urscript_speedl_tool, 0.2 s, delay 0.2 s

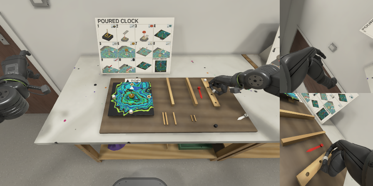R 364 452 389, 0 100 1, -35 -1 94, 3, tips 15 28 90, 16 49 92, 5 38 53, -8 34 48, -18 34 43. L -405 283 376, -28 57 77, 19 82 -54, 45, tips 13 0 102, 13 -79 103, 5 -37 62, -8 -34 55, -18 -33 51. Base. Head 0 50. Camera 499, 0 77 64, 100 0 0

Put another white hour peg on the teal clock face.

speedl(in_tool([0.215, 0.121, -0.005, 0.00, 0.00, 0.00]), a=5) # right
rq_move(255) # right
set_thumb([0.000, 0.000, 0.000]) # right
set_index([0.000, 0.000, 0.000]) # right
set_middle([0.000, 0.000, 0.000]) # right
set_ring([0.000, 0.000, 0.000]) # right
set_little([0.000, 0.000, 0.000]) # right
speedl(in_tool([0.000, 0.000, 0.002, 0.00, 0.00, 0.00]), a=5) # left
rq_move(113) # left
set_thumb([0.000, 0.000, 0.000]) # left
set_index([0.000, 0.000, 0.000]) # left
set_middle([0.000, 0.000, 0.000]) # left
set_ring([0.000, 0.000, 0.000]) # left
set_little([0.000, 0.000, 0.000]) # left
set_base([0.000, 0.000, 0.00])
set_head([0.00, 0.00])
